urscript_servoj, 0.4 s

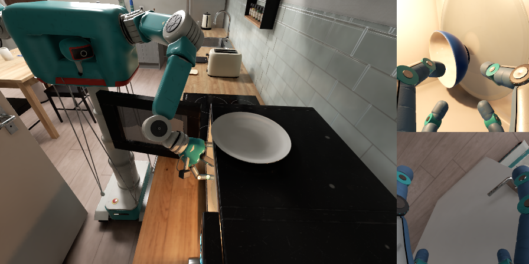R joints -1 134 -7 77 -45 93 76, 326 -600 1380, 0 0 -100, 0 100 0, 126, tips 0 -73 123, 72 0 123, 0 72 123, -72 0 123. L joints 87 60 -121 77 -117 78 -3, 518 586 1086, 6 80 -59, 67 -48 -57, 54, tips 0 34 123, 34 0 123, 0 -34 123, -34 0 123. Torso joints 626. Camera 871 513 1510, -77 2 -64, -1 100 4
servoj([-0.0260, 2.3428, -0.1166, 1.3421, -0.7884, 1.6226, 1.3200]) # right
rq_move(0) # right
set_thumb([0.000, -0.073, 0.123]) # right
set_index([0.072, 0.000, 0.123]) # right
set_middle([0.000, 0.072, 0.123]) # right
set_ring([-0.072, 0.000, 0.123]) # right
servoj([1.5136, 1.0552, -2.1094, 1.3470, -2.0479, 1.3586, -0.0540]) # left
rq_move(145) # left
set_thumb([0.000, 0.034, 0.123]) # left
set_index([0.034, 0.000, 0.123]) # left
set_middle([0.000, -0.034, 0.123]) # left
set_ring([-0.034, 0.000, 0.123]) # left
set_torso([0.626])

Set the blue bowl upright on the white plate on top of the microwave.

servoj([-0.0271, 2.3430, -0.1158, 1.3414, -0.7883, 1.6229, 1.3197]) # right
servoj([1.3894, 1.0215, -2.0964, 1.1178, -2.0050, 1.2805, -0.1046]) # left
rq_move(143) # left
